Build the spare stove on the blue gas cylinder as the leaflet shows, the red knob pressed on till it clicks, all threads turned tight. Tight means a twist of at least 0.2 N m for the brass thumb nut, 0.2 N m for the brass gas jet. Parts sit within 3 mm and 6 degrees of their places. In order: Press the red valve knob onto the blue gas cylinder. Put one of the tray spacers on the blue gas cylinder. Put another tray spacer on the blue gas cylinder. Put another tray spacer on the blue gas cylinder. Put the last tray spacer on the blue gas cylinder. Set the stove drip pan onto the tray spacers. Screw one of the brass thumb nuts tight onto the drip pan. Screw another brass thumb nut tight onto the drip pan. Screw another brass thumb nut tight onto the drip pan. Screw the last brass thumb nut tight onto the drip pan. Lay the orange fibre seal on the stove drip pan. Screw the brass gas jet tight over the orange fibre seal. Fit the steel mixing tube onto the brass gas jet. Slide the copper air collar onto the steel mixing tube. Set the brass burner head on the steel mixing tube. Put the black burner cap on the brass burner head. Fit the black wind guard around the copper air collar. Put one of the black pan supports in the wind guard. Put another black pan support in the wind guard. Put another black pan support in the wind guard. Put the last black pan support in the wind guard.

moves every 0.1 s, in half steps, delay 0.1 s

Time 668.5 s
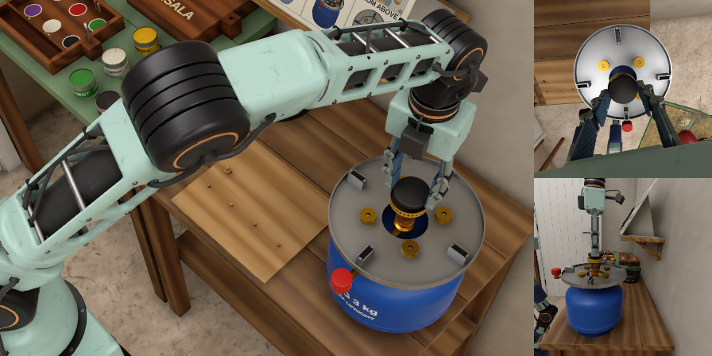C555 R549727400500600500582501443053e480626355

R500506500
R500508500
hold
hold
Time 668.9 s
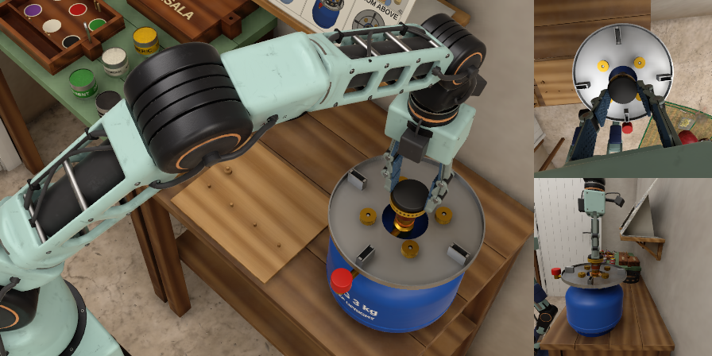C555 R549728400500600500582501443053e480626355

R500502500500502500511
hold
hold
hold
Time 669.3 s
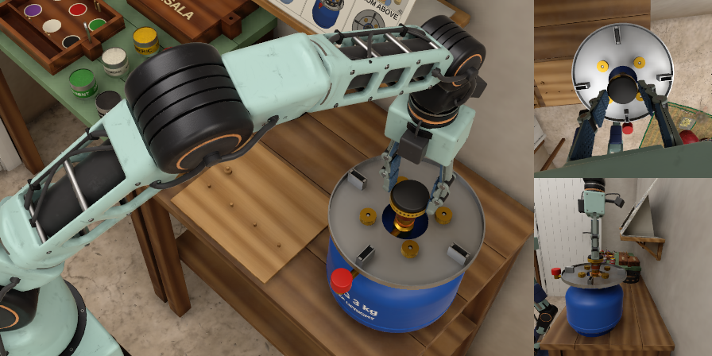C555 R549729400500600500582501442064e480626355

R498496501
R496478501
R492462507e490490495
R475466529504504499500
